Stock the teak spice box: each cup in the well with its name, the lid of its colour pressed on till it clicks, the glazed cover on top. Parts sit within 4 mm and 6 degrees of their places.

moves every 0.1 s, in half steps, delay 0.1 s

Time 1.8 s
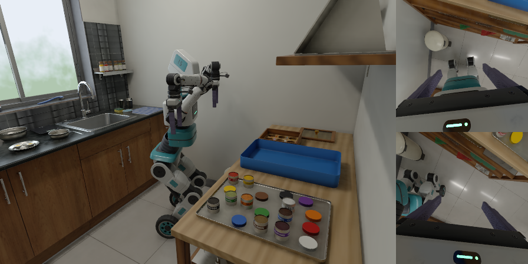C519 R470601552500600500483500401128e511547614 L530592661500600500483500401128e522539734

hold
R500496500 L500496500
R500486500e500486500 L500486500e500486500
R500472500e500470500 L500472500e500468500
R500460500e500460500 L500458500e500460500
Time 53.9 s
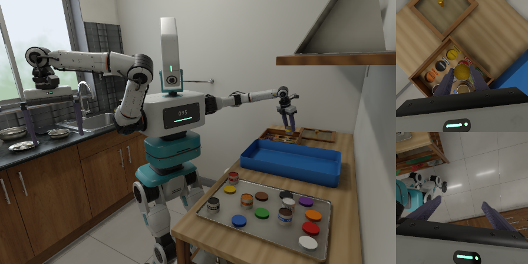C519 R381569439500600500421500439128e453515456 L652628619530595513539500408049e561579633

L557504570501494498500e534486472
L547502554
L526500528
hold
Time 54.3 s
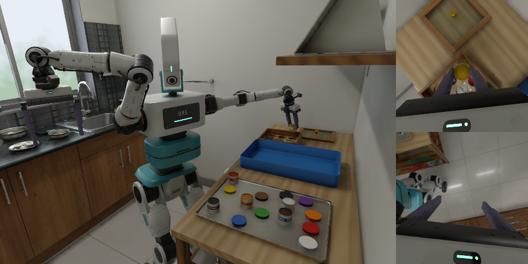C519 R381569439500600500421500439128e453515456 L663629634529595513542500409049e569576626

L504498497
hold
hold
hold
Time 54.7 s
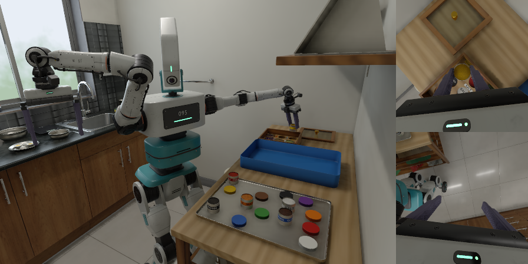C519 R381569439500600500421500439128e453515456 L664629634530594514542500409049e569576626

hold
hold
L502500496
hold
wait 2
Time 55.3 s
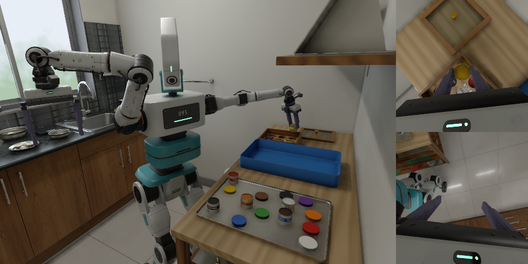C519 R381569439500600500421500439128e453515456 L664629633530594514542500409049e569576626

L499528502
L499558502
L501564503
L500556500
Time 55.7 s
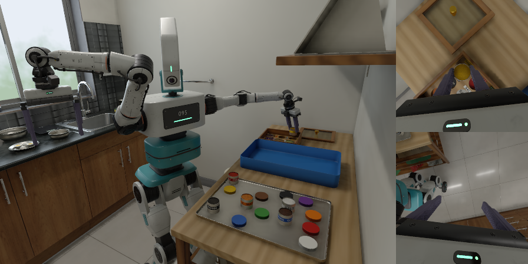C519 R381569439500600500421500439128e453515456 L664638634530594514542500409049e569576627

L500546500
L500536500500500500510
L500520500499498502507
L498506499
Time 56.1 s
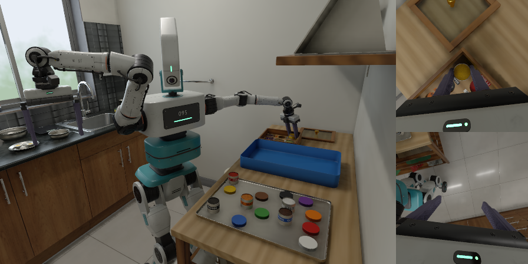C519 R381569439500600500421500439128e453515456 L664647634530594514542500409049e569576626

L498500499500500500500
hold
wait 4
L499500502
hold
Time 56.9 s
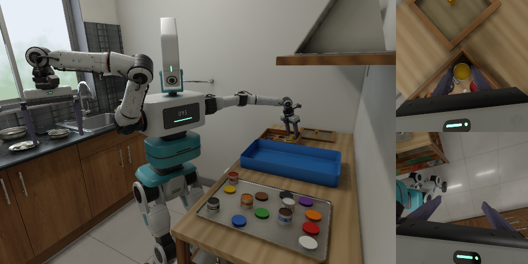C519 R381569439500600500421500439128e453515456 L664647634530595514543500410056e569576626

hold
hold
L500468500e496504503
L499436497e496506503
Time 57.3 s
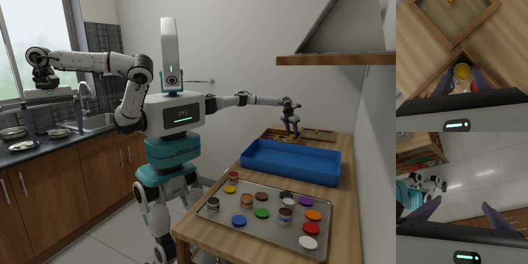C519 R381569439500600500421500439128e453515456 L664647634530595514543500410056e569576626

L491422482500502500500
L484424461499502502506
L473454433501502503500
L466486412501502503500
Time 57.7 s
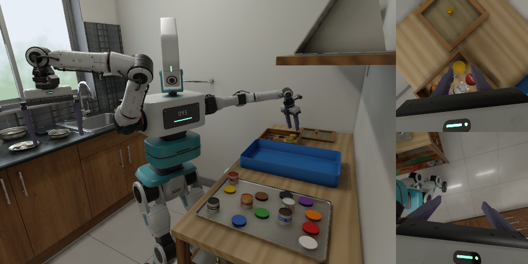C519 R381569439500600500421500439128e453515456 L661630628530595513542499409056e567577628

L461502403498502504500
L460504400e500504500
L458504399498504504500e504506496
L459504397498504504500
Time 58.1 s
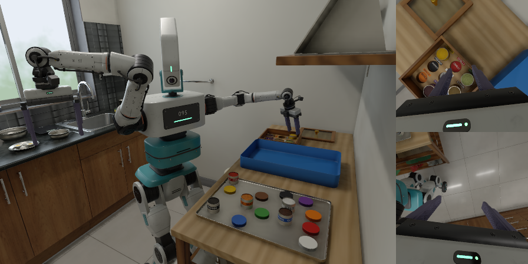C519 R381569439500600500421500439128e453515456 L653630607529595513540500408062e566577629

L458506399498502504500
L460506400497502505500
L460504400497504505500
L460502400
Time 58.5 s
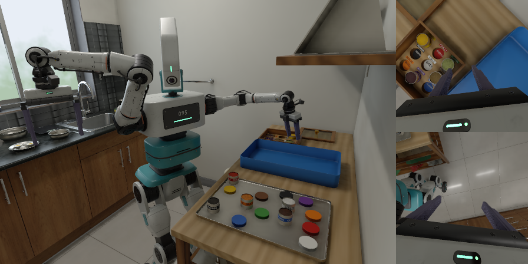C519 R381569439500600500421500439128e453515456 L644631584527596512538500408062e569576626

L460502400496504503500
L461502403
L461502403498502504500
L459502402498502504500
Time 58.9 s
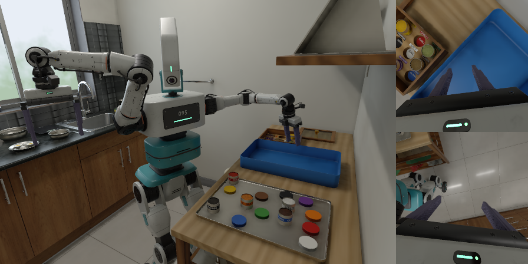C519 R381569439500600500421500439128e453515456 L634631560525596510536500407062e577572617

L460504400498504504500
L460504400
L461502403499502502500e532482435
L461502403499504502500e529480432
